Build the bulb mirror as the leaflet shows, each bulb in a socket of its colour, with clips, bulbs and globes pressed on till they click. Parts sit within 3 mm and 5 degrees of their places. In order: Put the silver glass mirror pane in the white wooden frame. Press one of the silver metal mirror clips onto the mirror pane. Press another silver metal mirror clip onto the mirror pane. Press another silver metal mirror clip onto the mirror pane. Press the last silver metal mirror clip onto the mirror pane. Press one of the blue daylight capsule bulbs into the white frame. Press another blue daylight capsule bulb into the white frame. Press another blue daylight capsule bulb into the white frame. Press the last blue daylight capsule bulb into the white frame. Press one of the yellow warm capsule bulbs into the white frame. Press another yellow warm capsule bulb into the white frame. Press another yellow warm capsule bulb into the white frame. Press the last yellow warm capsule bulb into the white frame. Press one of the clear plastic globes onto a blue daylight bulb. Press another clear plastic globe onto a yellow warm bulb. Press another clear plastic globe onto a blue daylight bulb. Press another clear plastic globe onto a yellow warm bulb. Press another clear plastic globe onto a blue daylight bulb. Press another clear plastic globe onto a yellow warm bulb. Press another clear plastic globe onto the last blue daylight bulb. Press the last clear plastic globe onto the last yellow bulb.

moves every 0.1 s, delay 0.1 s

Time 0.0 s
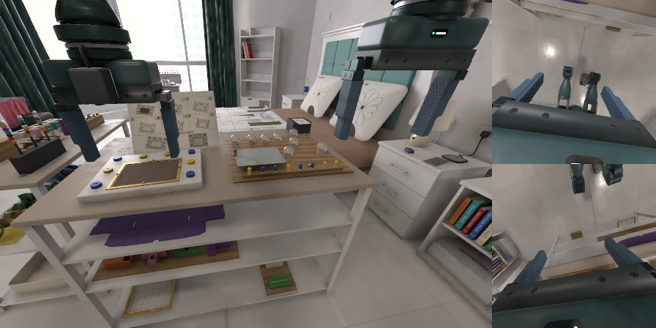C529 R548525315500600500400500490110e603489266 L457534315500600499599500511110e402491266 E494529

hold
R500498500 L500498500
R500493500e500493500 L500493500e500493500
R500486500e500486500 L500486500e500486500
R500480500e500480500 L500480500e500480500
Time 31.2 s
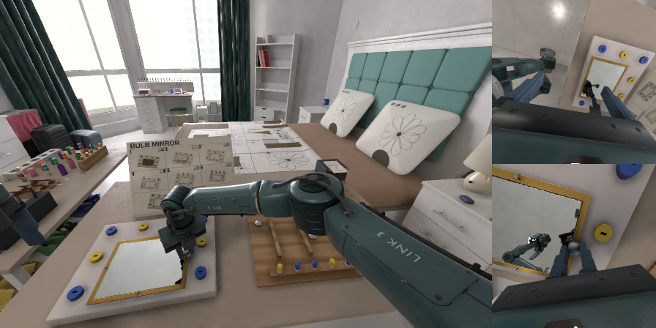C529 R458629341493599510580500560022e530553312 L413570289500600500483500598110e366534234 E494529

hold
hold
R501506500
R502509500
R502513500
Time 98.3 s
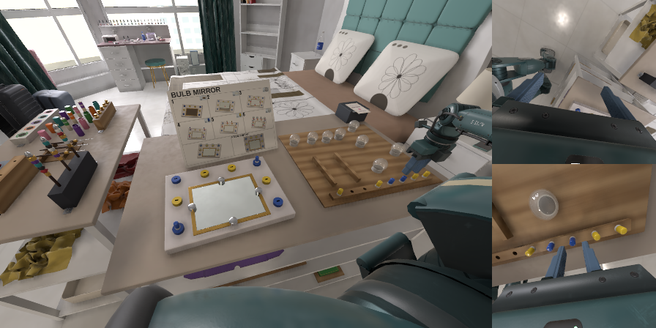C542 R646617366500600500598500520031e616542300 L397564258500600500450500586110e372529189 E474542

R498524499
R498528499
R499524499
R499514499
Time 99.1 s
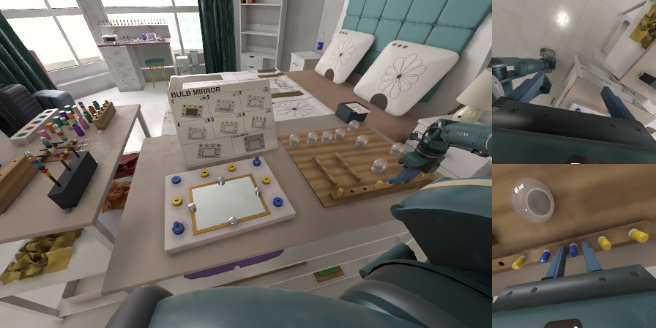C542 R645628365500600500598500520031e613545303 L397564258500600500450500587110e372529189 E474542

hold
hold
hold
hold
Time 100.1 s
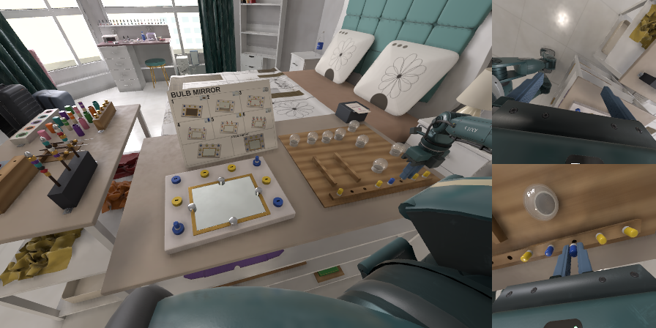C542 R644621365500600500598500520013e615543300 L397564258500600500450500586110e372529189 E474542

R460475491
R450488489500499501500
R445497488
R444500487500499501500
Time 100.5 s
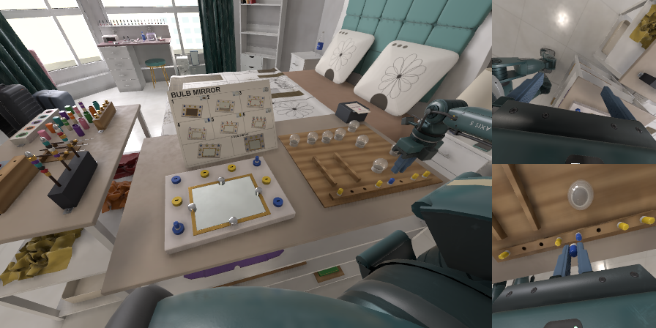C542 R627612361501600500598499521013e621542289 L397564258500600500450500587110e372529189 E474542

R443501487500499501500e502502493
R443501487499499501500e500502498
R443501488499499501500e499501502
R443500488e497500507
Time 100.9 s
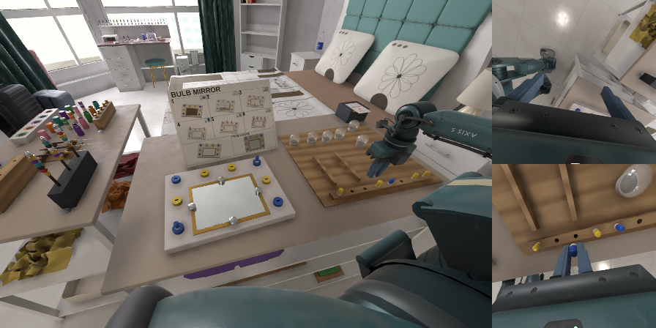C542 R603612356500600501598499522013e623542285 L397564258500600500450500587110e372529189 E474542

R444501488499499501500e496500511
R444500488499498501500
R443501488
R444500488
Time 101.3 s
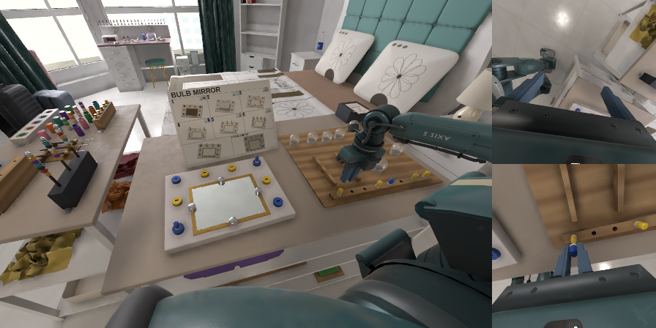C542 R579612351500600500597500524013e621542290 L397564258500600500450500587110e372529189 E474542

R444500487500499501500
R445500487
R444500487
R445500488499499501500
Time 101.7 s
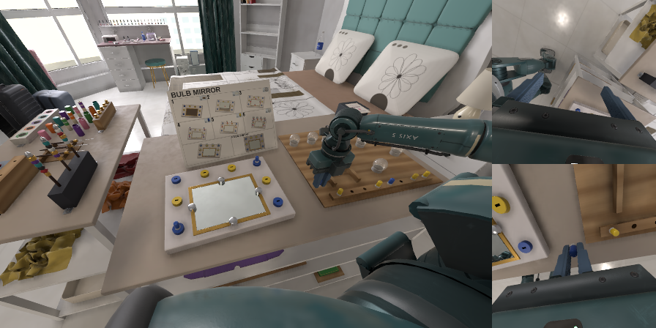C542 R556612347500600501597500525013e615542300 L397564258500600500450500587110e372529189 E474542

R449501489e474498534
R453502490e473497531
R462503492500499500500e475498526
R471505493
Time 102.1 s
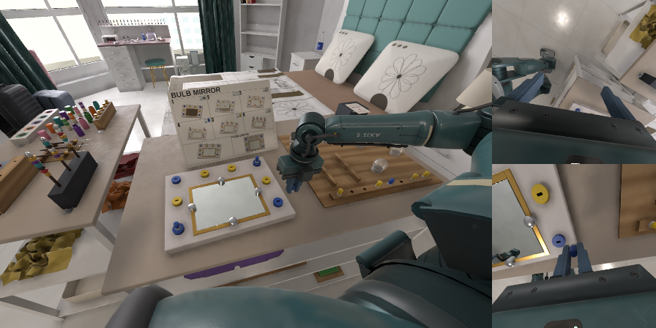C542 R535613342500600500597500526013e605541314 L397565258500600500450500587110e372528189 E474542

R482506496
R491507498
hold
R499502500
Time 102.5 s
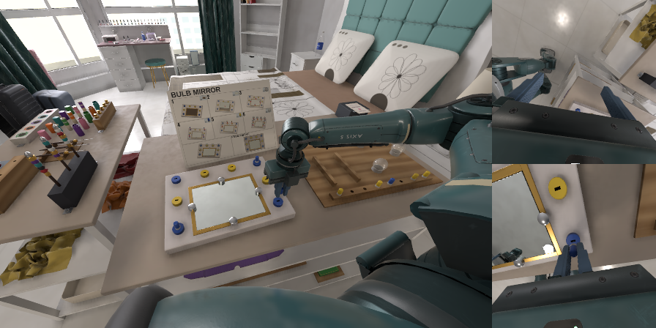C542 R528615341500600500596500526013e598541320 L397564258500600500450500587110e372529189 E474542

hold
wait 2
R500506500
R499512500
R499514500
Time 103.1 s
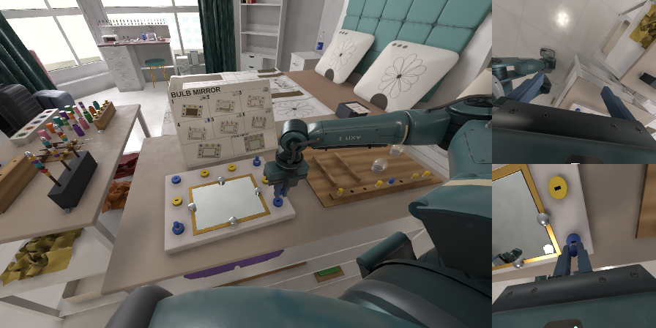C542 R528617341500600500596500526013e598542320 L397564258500600500450500587110e372529189 E474542

R499511500
R500510500
R500509500
R500508500
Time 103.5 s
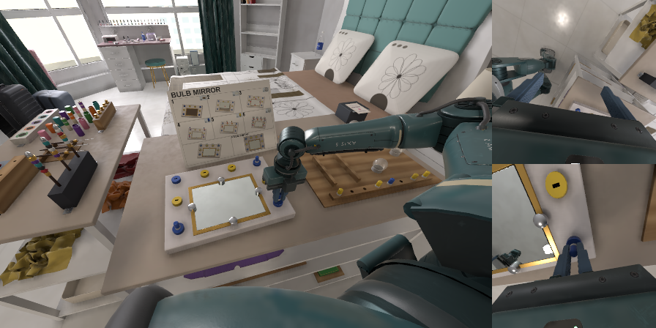C542 R528621341500600501596500526013e597544321 L397564258500600500450500587110e372529189 E474542

hold
hold
hold
R501505501
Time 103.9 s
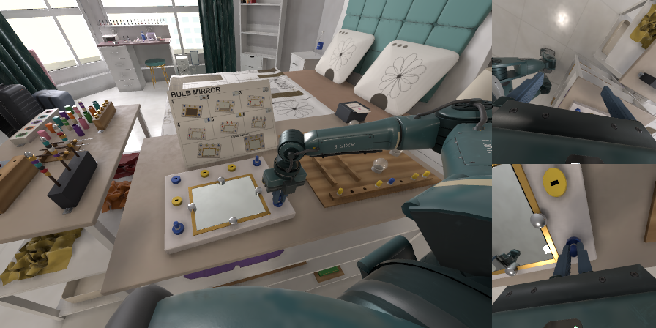C542 R528623341500600500596500526013e596544321 L397564258500600500450500587110e372529189 E474542

R501509500
R502513500
R502517499
hold
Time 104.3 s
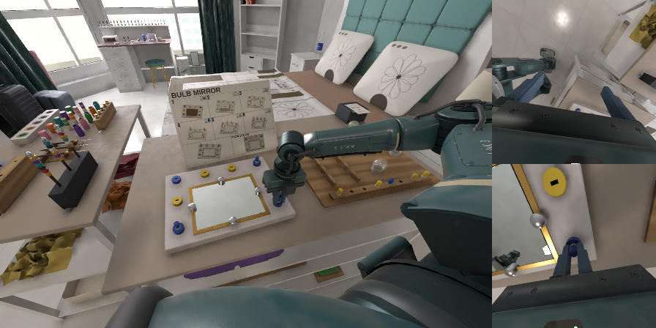C542 R528623341500600501596500526013e596544322 L397565258500600500450500587110e372529190 E474542

hold
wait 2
R501509501
R500502502499500501515
R500500502
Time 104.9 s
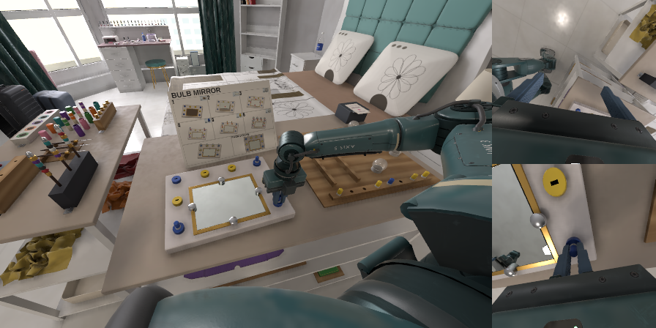C542 R528623341500600501596500526013e596544322 L397565258500600500450500587110e372529190 E474542

hold
hold
hold
hold
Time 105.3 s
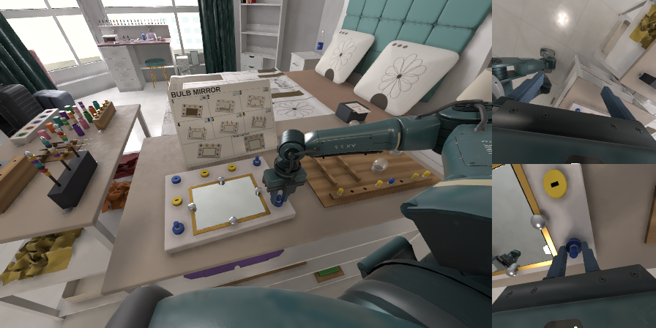C542 R528623341499600501596501526028e597544321 L397564258500600500450500587110e372528189 E474542

hold
R500486500
R504473500
R521472504501499500500
R541481509502497500503
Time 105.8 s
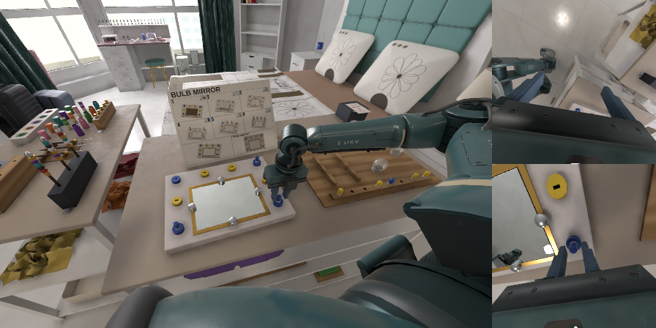C542 R529618341499600501596501526028e598543320 L397564258500600500450500587110e372528189 E474542

R552491512503496501500
R556497513504496501500
R556500513504496501500
R557500513504496500500
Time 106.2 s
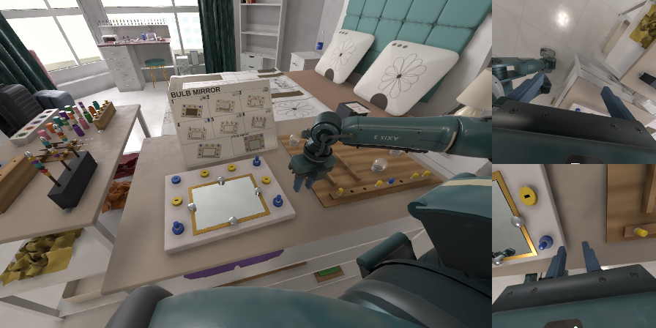C542 R548612345497600504595501531031e612542305 L397564258500600500450500587110e372529189 E474542

R556500513503496500500
R556500513503497501500e515501465
R557500513504497501500e512503467
R556500512504496500500e509504472
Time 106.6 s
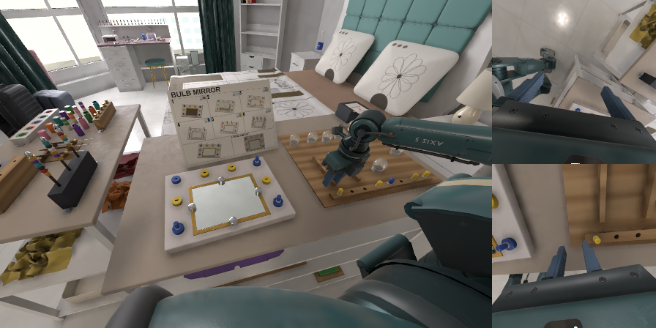C542 R572612350495600508593501536031e621541289 L397564257500600500450500587110e372528189 E474542

R556500512504496500500
R556500513504496501500
R557500512503496501500
R556500512503496500500e501503493
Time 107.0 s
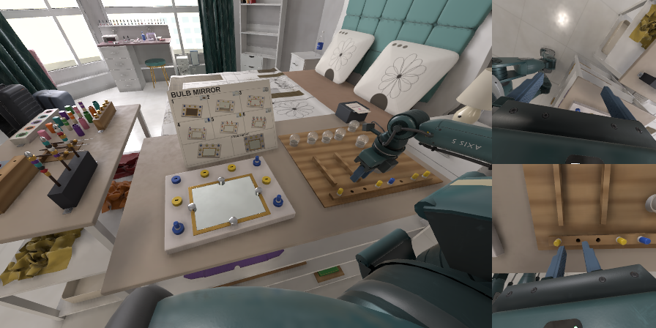C542 R595612355493599513591501541031e624542279 L397564258500600500450500587110e372528189 E474542

R556500512504496500500e501504496
R555500513504496500500e500502499
R551503511503496500500e498503505
R542505510503496500500
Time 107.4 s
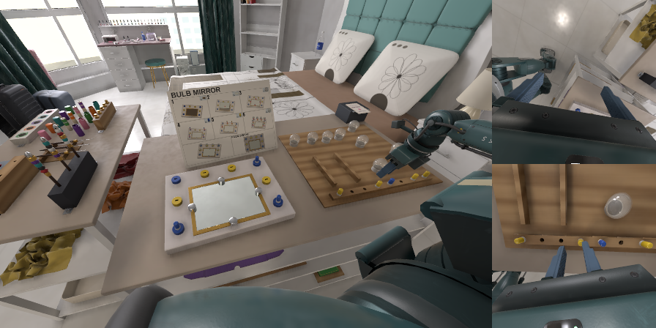C542 R619612360491598517589500546031e625543277 L397564257500600500450500587110e372529189 E474542

R529508507
R516510504
R506507502
hold
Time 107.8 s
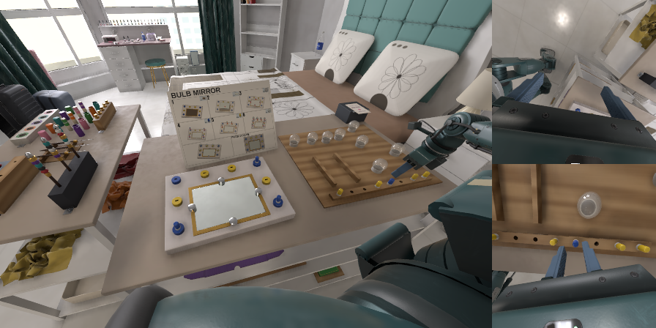C542 R632616362489598519587500550031e624544281 L397565258500600500450500587110e372529189 E474542

hold
R500500499
hold
hold
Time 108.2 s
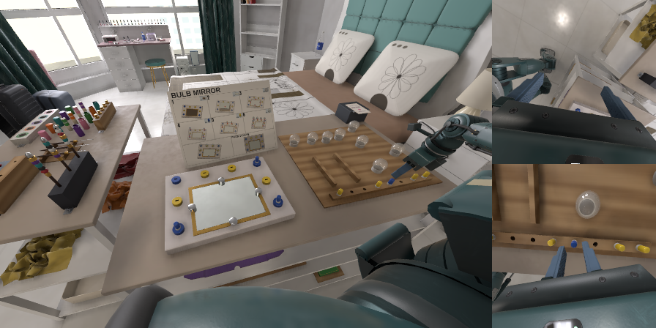C542 R633617363490598519587500550031e624544281 L397565258500600500450500586110e372529189 E474542

hold
R499512500500500501500
R499524501
R499528501
R499524501
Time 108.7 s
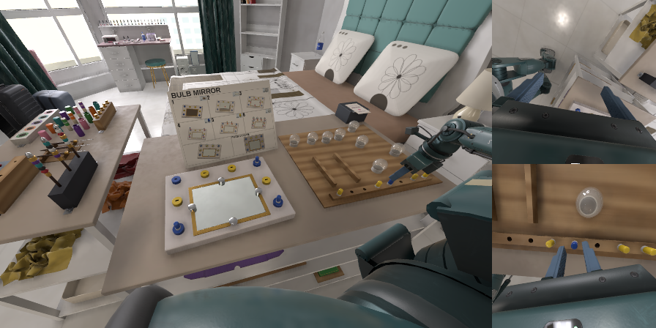C542 R632622363489598519587500550031e623544283 L397565258500600500450500587110e372529189 E474542

R499514500
R500505500
hold
R500500499500500500469
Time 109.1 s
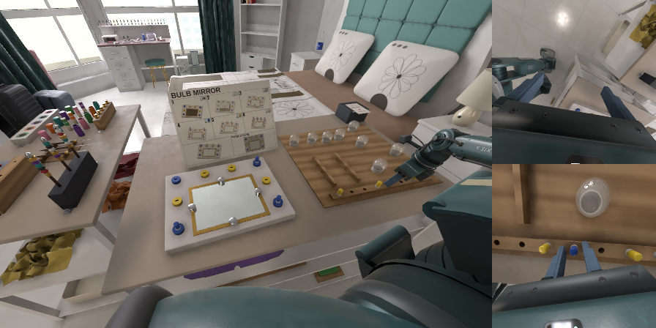C542 R632628363489597519587500550031e622544285 L397565258500600500450500587110e372529189 E474542

hold
hold
hold
hold
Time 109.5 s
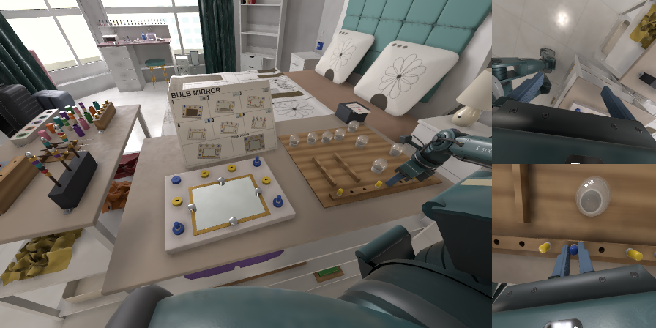C542 R632628362489597519587500550014e622544285 L397565258500600500450500587110e372529189 E474542

hold
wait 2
R500486500
R498471500
R487463500
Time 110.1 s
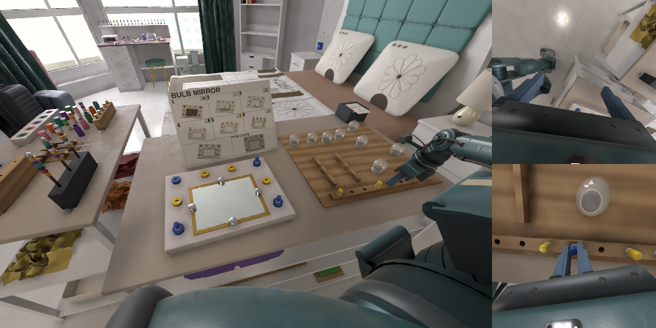C542 R632626362489597519587500550013e623544284 L397565257500600500450500587110e372529189 E474542

R473465500e504502485
R458476500
R447489500500499501500
R442497500
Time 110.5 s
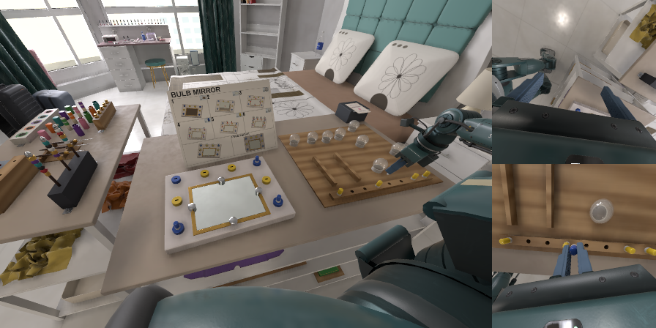C542 R622612363489597520587500549013e624544279 L397564258500600500450500587110e372528189 E474542

R441500501
R441500501
R442500501500499501500
R442500500
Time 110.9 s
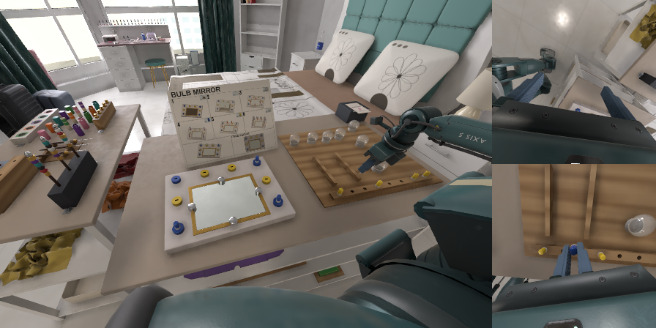C542 R598611363489597520587500550013e624542282 L397564258500600500450500587110e372528189 E474542

R443500500
R443500500
R442500500499499501500
R442500500
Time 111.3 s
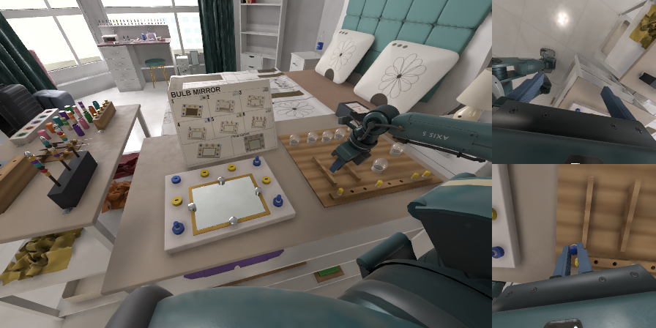C542 R573611364489597520586500551013e620541292 L397564258500600500450500587110e372528189 E474542

R442500501
R442500500500499500500e475496536 Le500500499
R442500500e472494537
R443499501e469495535
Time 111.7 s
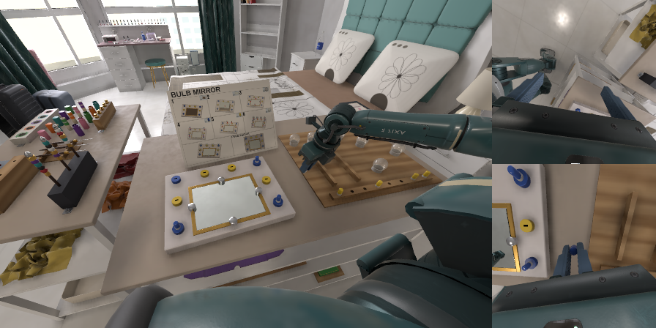C542 R549612364488597519586500552013e611541307 L397564257500600500450500587110e372529189 E474542

R443501500e465498535
R443500500499499501500e462499533
R443500500e459497530
R443500500e457500528
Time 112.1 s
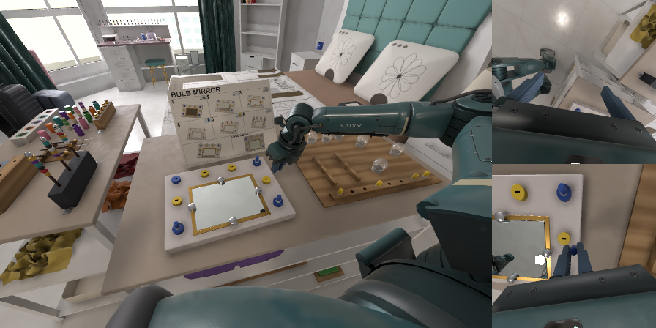C542 R525612365488597519585500552013e596540322 L397564258500600500450500587110e372529189 E474542

R443499500e453500525
R443500500500499500500
R443500500
R443500500
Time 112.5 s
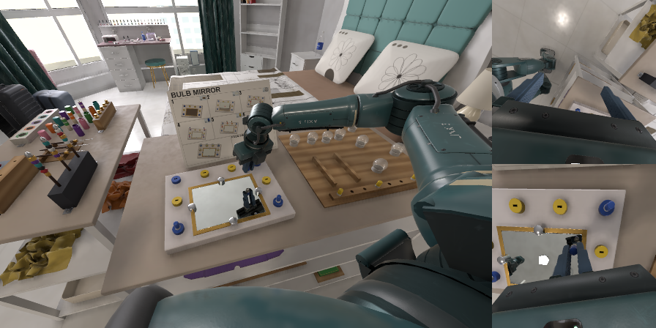C542 R501612365488597519585500553013e576540332 L397564258500600500450500587110e372529189 E474542

R442500500500499501500
R443500500
R443500500
R443499500
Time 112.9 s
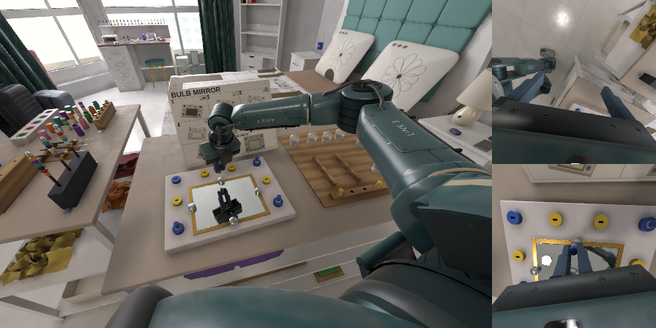C542 R477612366488597519584500554013e554542337 L397564258500600500450500587110e372529189 E474542

R443500501500499500500
R447501501
R453502501
R462503500
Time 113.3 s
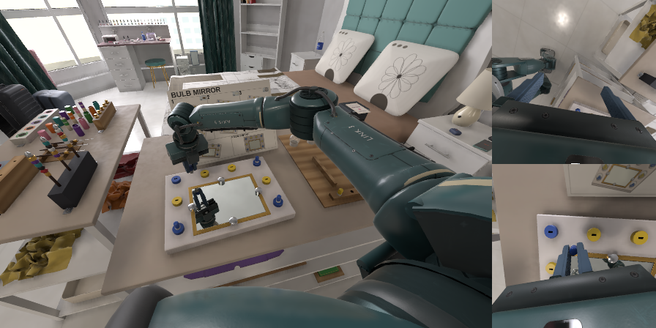C542 R453612366488597519584500555013e530544335 L397565258500600500450500587110e372529189 E474542

R470505501
R481507501
R491508501
R497505501
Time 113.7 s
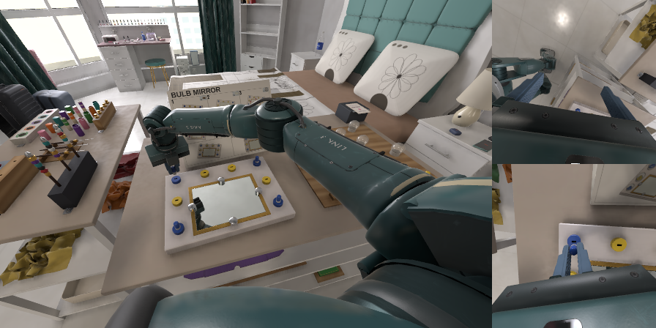C542 R440614366488597519584500555013e515547329 L397564258500600500450500587110e372529189 E474542

hold
hold
hold
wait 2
R501505502
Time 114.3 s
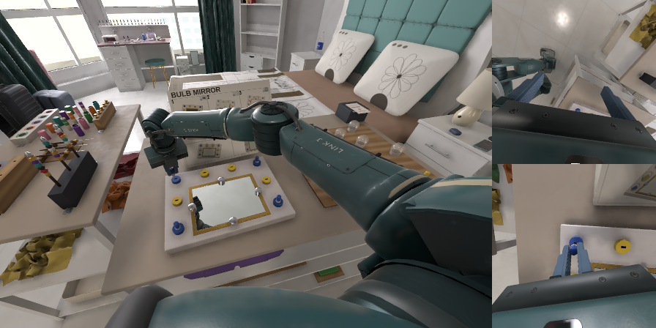C542 R439615366487597519584500555013e514548329 L397564258500600500450500587110e372529189 E474542

R501511503
R501513502
R500511501
R500510501
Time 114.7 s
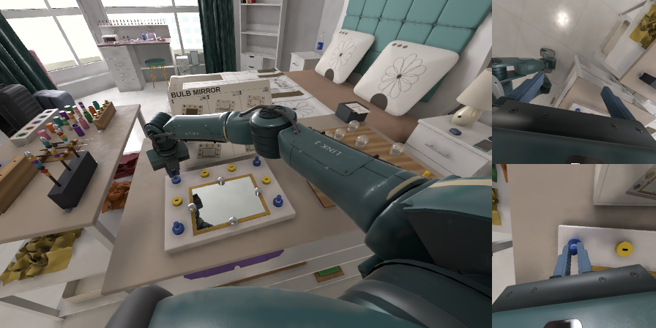C542 R439619367488597519583500555013e514550328 L397564257500600500450500587110e372529189 E474542

R500510500
hold
hold
hold
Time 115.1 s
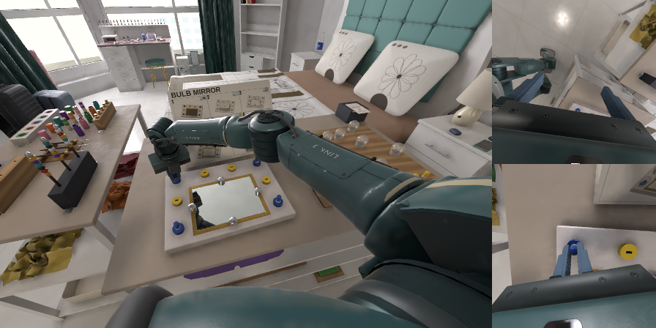C542 R439622367487597519583500555013e513552328 L397564258500600500450500587110e372529189 E474542

R501506500
R502511500
R503515500
R503518500
R503518500
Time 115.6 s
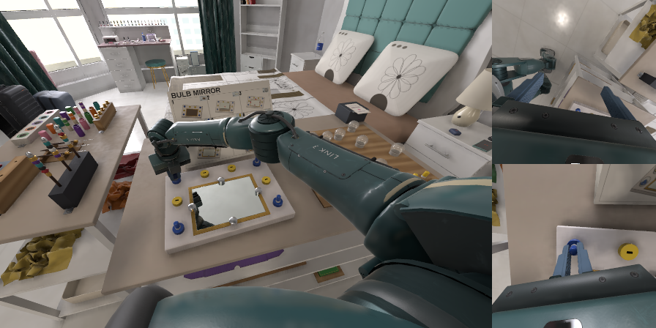C542 R439622368487597521583500555013e513552328 L397564258500600500450500587110e372529190 E474542

hold
hold
R502509500
R501502501498500499515
R500500501
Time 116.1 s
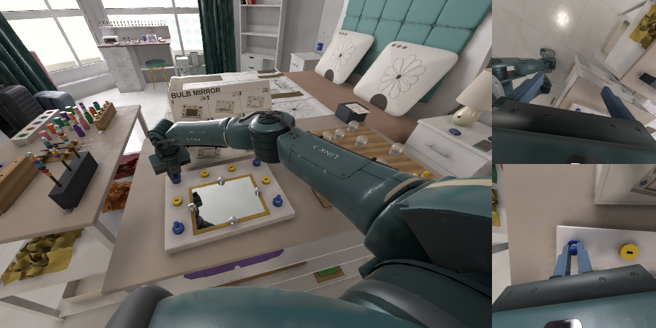C542 R439622368486597521583500555013e513552328 L397565258500600500450500587110e372529190 E474542

hold
hold
hold
hold
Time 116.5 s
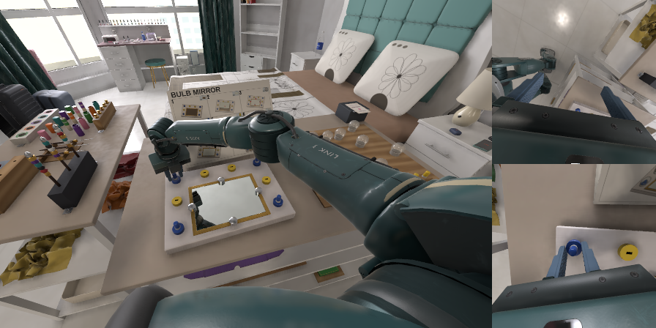C542 R439622367487597519583500555028e513552328 L397564258500600500450500587110e372529189 E474542

R503488499
R509477498
R526479495499501499500e531481516
R544490491498501498503
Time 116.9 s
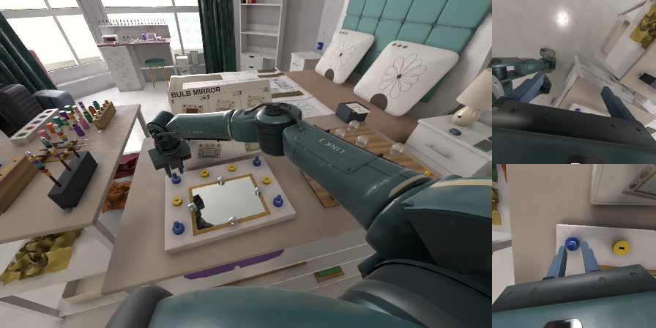C542 R442616367487597519583500555028e516549329 L397564258500600500450500587110e372529189 E474542

R555497489498501498500
R556500488497501499500
R556500488497501499500
R556501488497501498500
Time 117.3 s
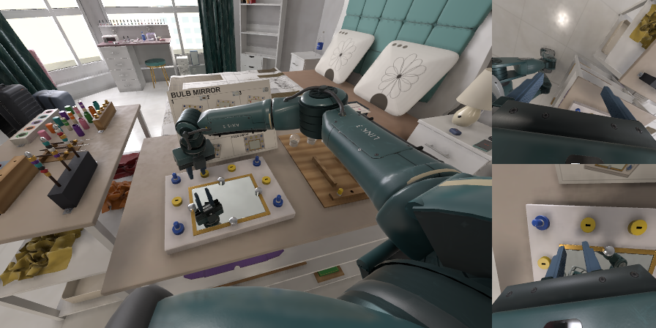C542 R464615362489598516584500554031e538544336 L397565258500600500450500587110e372529189 E474542

R556501488498502498500
R556501489498502498500
R557501490497501498500
R557501492497501498500e550495489
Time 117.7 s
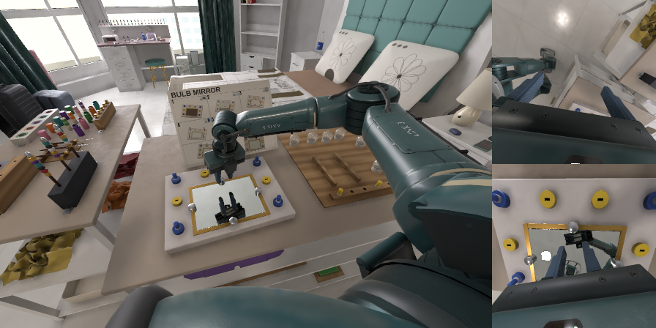C542 R487615357492599514586500552031e560542337 L397565258500600500450500587110e372529189 E474542

R556501493498501498500e550495486
R556501493498502498500e549498482
R556501494497502498500e547500479
R557500495e546499475
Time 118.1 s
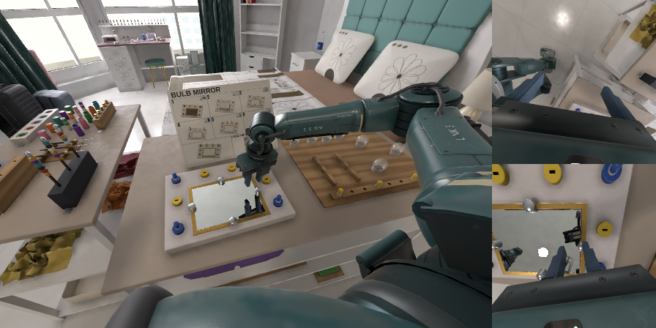C542 R511615353494599510587500550031e581541330 L397564257500600500450500587110e372529189 E474542

R556501496498501498500e544500472
R557501497498501498500e540501470
R556501498498501498500e536502468
R556500499498502498500e534501466
